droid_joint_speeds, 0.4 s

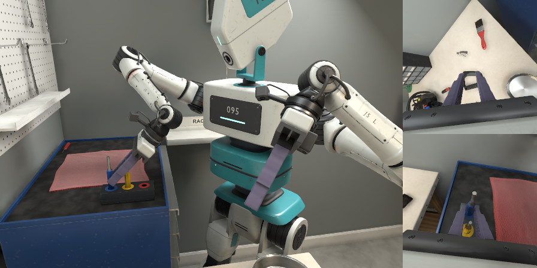R joints 124 26 -123 127 71 -87 133, 469 -199 73, 57 -39 -72, -56 -83 0, 23. L joints 66 65 -26 130 79 -104 -12, 451 295 203, 61 -8 -79, -72 -47 -51, 32. Torso joints 389. Base. Camera 828 538 477, -67 -67 -32, -71 71 1

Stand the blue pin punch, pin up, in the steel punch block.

[0.03, -0.01, 0.04, 0.02, 0.06, -0.03, 0.01, 0.75, 0.00, 0.00, 0.00, 0.00, 0.00, 0.00, 0.00, 0.75, 0.000, 0.000, 0.000, 0.000]
